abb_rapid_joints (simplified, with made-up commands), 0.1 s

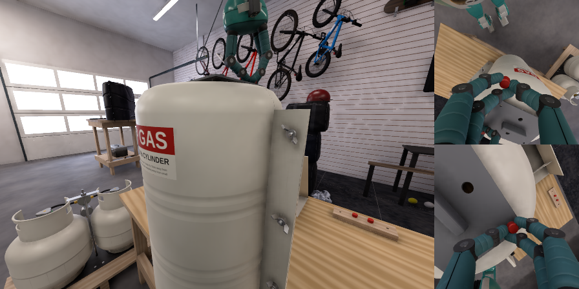R joints 125 52 -85 82 -77 100 -39, 535 -147 1138, 14 -19 -97, 6 -98 20, 0, tips 0 -6 141, 12 20 148, -12 3 143. L joints 119 38 -51 92 112 -114 -28, 376 3 1203, 1 -1 -100, 46 89 -1, 0, tips 0 11 145, 12 -13 146, -12 6 142. Torso joints 462. Base. Head -10 12. Camera 199 -16 1062, 96 -16 -21, -17 -99 0
T_ROB_R: MoveAbsJ [124.6,51.7,-84.7,81.8,-77.4,100.0,-39.0], v10, fine, tool0;
T_ROB_R: g_MoveTo 0.0;
T_ROB_R: Set_thumb [0.0,-5.7,141.5];
T_ROB_R: Set_index [11.5,19.9,147.8];
T_ROB_R: Set_middle [-11.5,2.7,142.9];
T_ROB_L: MoveAbsJ [119.1,37.6,-51.2,92.2,111.9,-114.3,-28.0], v10, fine, tool0;
T_ROB_L: g_MoveTo 0.0;
T_ROB_L: Set_thumb [0.0,11.4,145.0];
T_ROB_L: Set_index [11.5,-12.8,145.9];
T_ROB_L: Set_middle [-11.5,5.6,141.5];
Set_torso [461.5];
Set_base [0.0,0.0,0.0];
Set_head [-9.7,12.4];

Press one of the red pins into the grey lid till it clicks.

T_ROB_R: MoveAbsJ [124.3,52.2,-84.3,81.7,-76.8,99.7,-39.3], v20, fine, tool0;
T_ROB_R: g_MoveTo 5.9;
T_ROB_R: Set_thumb [0.0,-9.7,141.5];
T_ROB_R: Set_index [11.5,21.9,146.8];
T_ROB_R: Set_middle [-11.5,6.7,142.9];
T_ROB_L: MoveAbsJ [119.2,37.6,-51.1,92.2,111.9,-114.3,-27.9], v10, fine, tool0;
T_ROB_L: Set_thumb [0.0,-5.2,137.4];
T_ROB_L: Set_index [11.5,11.6,133.2];
T_ROB_L: Set_middle [-11.5,10.9,138.4];
Set_base [-0.1,-0.1,0.0];
Set_head [-9.6,12.4];
